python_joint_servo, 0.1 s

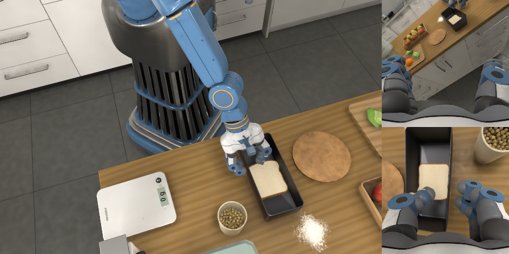R joints 18 44 -10 89 130 -12 -27, 587 -429 108, 46 -21 -87, -66 -73 -17, 31, tips 0 -27 116, 15 26 117, -15 26 117. L joints 7 19 3 143 -64 -37 70, 413 43 255, 52 -72 -45, -85 -37 -38, 115, tips 0 72 116, 15 -71 117, -15 -71 117. Torso joints 247. Camera 696 -803 900, -32 42 -85, 85 53 -6
right.servo_j([0.314, 0.775, -0.177, 1.562, 2.268, -0.203, -0.468])
right.gripper.move(0.031)
right.move_thumb(0.000, -0.027, 0.116)
right.move_index(0.015, 0.026, 0.117)
right.move_middle(-0.015, 0.026, 0.117)
left.servo_j([0.118, 0.335, 0.052, 2.504, -1.125, -0.648, 1.214])
left.gripper.move(0.115)
left.move_thumb(0.000, 0.072, 0.116)
left.move_index(0.015, -0.071, 0.117)
left.move_middle(-0.015, -0.071, 0.117)
torso.move(0.247)

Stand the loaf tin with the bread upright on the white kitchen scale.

right.servo_j([0.355, 0.860, -0.162, 1.482, 2.257, -0.185, -0.472])
right.move_thumb(0.000, -0.028, 0.116)
